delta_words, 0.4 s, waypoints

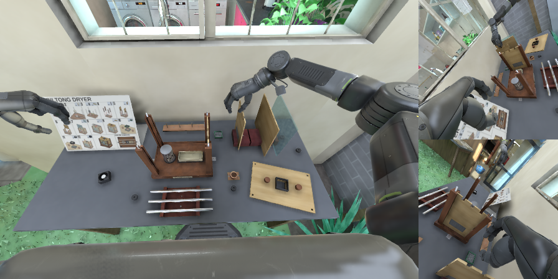R 111 440 474, -13 99 0, -99 -13 -3, 26, tips 15 26 124, 23 68 126, 6 67 125, -10 40 66, -21 39 59. L -460 337 297, 16 98 12, -78 20 -59, 40, tips 15 -19 124, 24 -74 126, 6 -74 125, -10 -40 66, -22 -39 60. Base. Head -2 54. Camera 710, 0 81 58, 100 0 0

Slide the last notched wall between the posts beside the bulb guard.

R right 44 down 3 away 35 tipnear 1 open 1t500499500i500500500m500500500r500500499l500500499 L down 1 tipaway 0 open 1t500500500i500500500m500500500r500500500l500500500 B500500500 E500500
